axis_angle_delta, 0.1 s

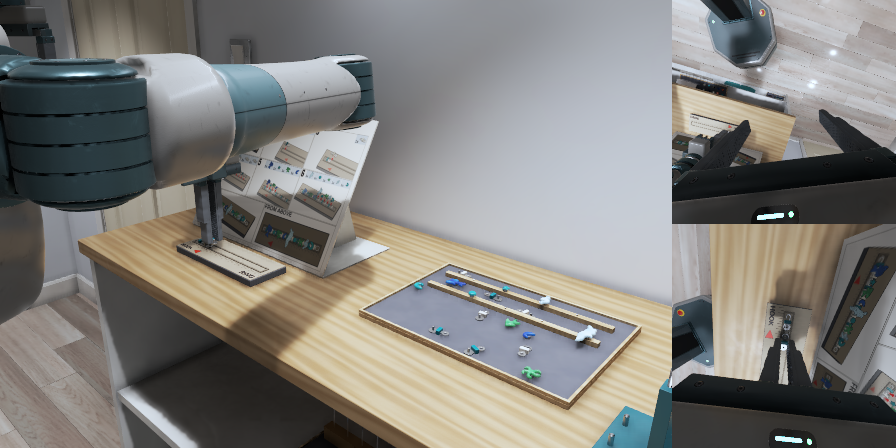R 625 2 43, 0 0 -100, 91 -41 0, 12. L 502 287 302, 0 0 -100, 0 100 0, 128. Base. Camera -302 -592 456, 88 32 -34, 34 -94 -1

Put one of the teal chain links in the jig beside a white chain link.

right position: 0.0 -0.2 0.0; gripper: 0.0
left position: 0.0 0.0 0.0; rotation: 0.83 -0.56 0.03 0.1
base: 0.0 0.0 0.0
